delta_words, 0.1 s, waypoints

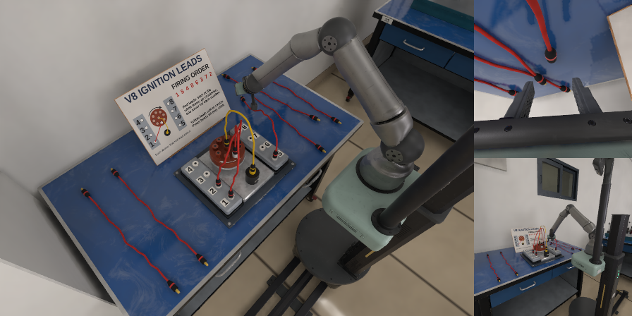R 30 895 991, -20 75 63, -95 0 -30, 54. Base. Camera 1768, 0 82 57, 100 0 0

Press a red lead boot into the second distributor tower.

R down 30 away 10 tipaway 0 close 21 B500500500
